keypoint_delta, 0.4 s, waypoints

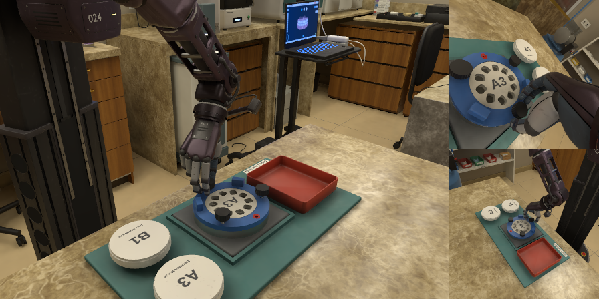R -32 363 579, 1 100 1, -34 2 -94, 33, tips 12 17 104, 20 62 106, 6 62 105, -8 34 56, -18 33 50. Base. Camera 427, 0 45 89, 100 0 0

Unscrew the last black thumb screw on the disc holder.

R502500501494500486506500514t501509501i500494500m500491501r500500499l500500500 B500500500
